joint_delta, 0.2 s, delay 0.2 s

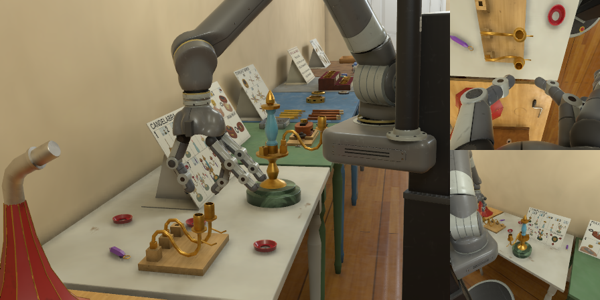R joints -72 28 -5 100 -13 61 -150, 269 511 1011, 0 0 -100, -94 -33 0, 38, tips 0 -32 176, 30 124 157, 0 29 178, -30 122 159. Torso joints 791. Base. Camera -486 1434 1374, 58 -78 -24, -81 -59 -5

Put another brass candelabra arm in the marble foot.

R501501500499500500499499t500500500i500500500m500500500r500503497 B517500501
